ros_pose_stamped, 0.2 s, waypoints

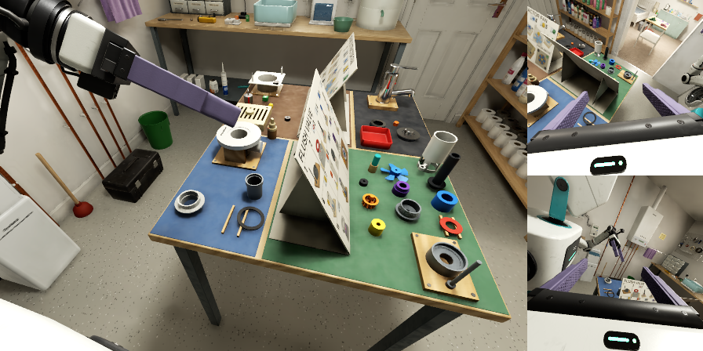R 271 -198 453, 19 98 -7, 95 -16 27, 128. L 421 210 352, 40 -74 -54, -67 -64 38, 128. Base. Camera 147 30 525, 68 27 -69, 37 -93 0
right_pose: {position: {x: 0.2710, y: -0.1985, z: 0.4528}, orientation: {x: -0.496, y: -0.537, z: -0.580, w: 0.359}}
right_gripper: {position: 0.1280}
left_pose: {position: {x: 0.4209, y: 0.2095, z: 0.3518}, orientation: {x: 0.838, y: -0.262, z: 0.345, w: 0.332}}
left_gripper: {position: 0.1280}
base: {forward: 0.0000, left: 0.0000, turn_left: 0.000}

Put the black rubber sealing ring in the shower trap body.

right_pose: {position: {x: 0.2710, y: -0.1986, z: 0.4531}, orientation: {x: -0.496, y: -0.537, z: -0.579, w: 0.360}}
left_pose: {position: {x: 0.4273, y: 0.1962, z: 0.3359}, orientation: {x: 0.870, y: -0.244, z: 0.300, w: 0.306}}
